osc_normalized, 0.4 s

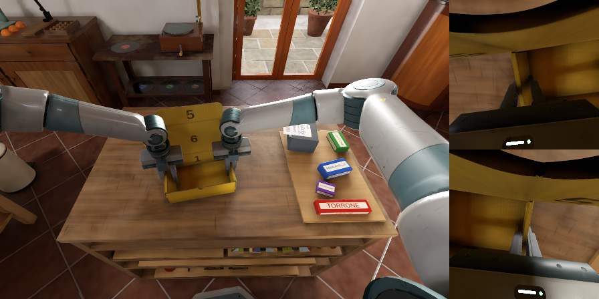R 589 -104 20, 1 0 -100, 5 -100 0, 9. L 577 127 30, 0 1 -100, 5 -100 -1, 27. Base. Head -9 49. Camera 133 -13 687, 65 -10 -75, -15 -99 0

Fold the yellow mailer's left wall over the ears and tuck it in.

[0.002, 0.000, 0.003, 0.000, 0.000, 0.000, 1.00, 0.000, 0.022, 0.030, -0.124, -0.004, -0.003, 0.77, 0.000, 0.000, 0.000, 0.000, 0.000]
